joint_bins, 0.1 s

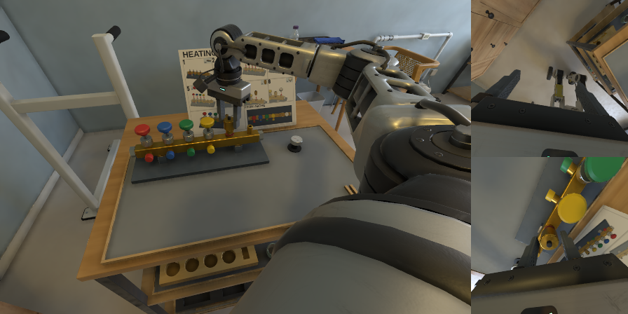R joints 78 67 -74 87 -95 95 101, 459 -416 938, 0 0 -100, 99 14 0, 43. L joints -25 125 38 115 122 -83 43, 364 275 1073, 0 0 -100, 0 -100 0, 110. Torso joints 391. Base. Head -47 43. Camera 97 -60 1269, 50 -53 -69, -73 -69 0

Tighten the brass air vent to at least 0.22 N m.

127 128 129 128 128 128 83 99 128 128 128 128 128 128 128 255 128 128 128 128 128 128
